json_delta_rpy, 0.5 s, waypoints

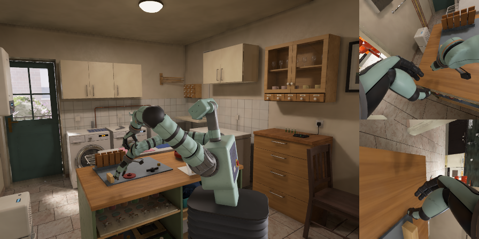R 644 49 948, 42 -31 -85, 29 94 -20, 30, tips 12 18 104, 18 60 105, 4 61 105. L 498 122 1169, -7 -27 -96, -98 -15 12, 30, tips 12 -18 104, 18 -60 105, 3 -61 105. Base. Camera -172 1148 1474, 35 -93 -12, -94 -35 -1

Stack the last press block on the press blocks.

{"right": {"position": {"x": 0.9, "y": 1.7, "z": -0.2}, "rotation": {"roll": -0.1, "pitch": 0.0, "yaw": 0.0}, "thumb": {"thumb_x": 0.1, "thumb_y": -0.2, "thumb_z": 0.0}, "middle": {"middle_x": 0.0, "middle_y": -0.6, "middle_z": 0.2}}, "left": {"position": {"x": 0.5, "y": 2.0, "z": -0.3}, "thumb": {"thumb_x": 0.1, "thumb_y": -0.6, "thumb_z": 0.0}, "index": {"index_x": 0.0, "index_y": 0.4, "index_z": 0.0}}, "base": {"forward": 90.2, "left": 99.7, "turn_left": -12.3}}
